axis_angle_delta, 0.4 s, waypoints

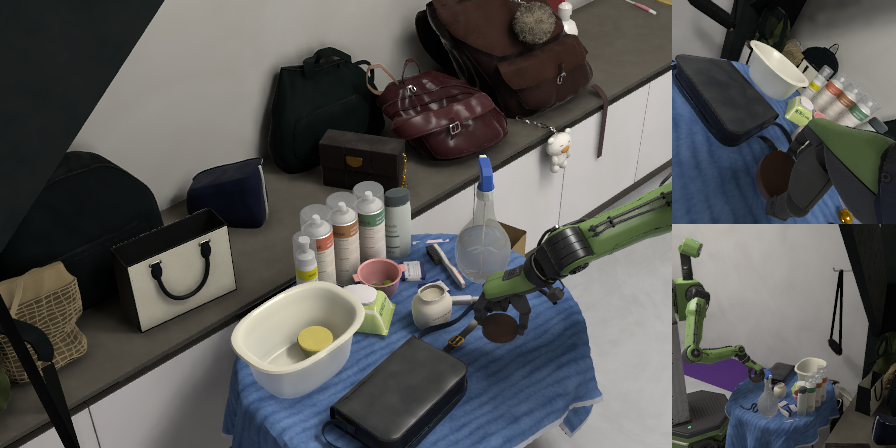R 340 -349 89, 0 -1 -100, 86 -51 1, 39, tips 15 10 125, 13 84 125, 6 45 63, -10 43 56. Camera 804 958 1363, -10 -79 -60, -99 16 -5

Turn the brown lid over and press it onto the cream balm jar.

position: 6.4 -8.2 2.2; rotation: -0.01 -0.01 -1.00 27.3; gripper: 2.4; thumb: 0.0 3.6 -0.8; index: 0.5 -3.5 -0.8; middle: 0.0 0.0 0.0; ring: 0.0 0.0 0.0
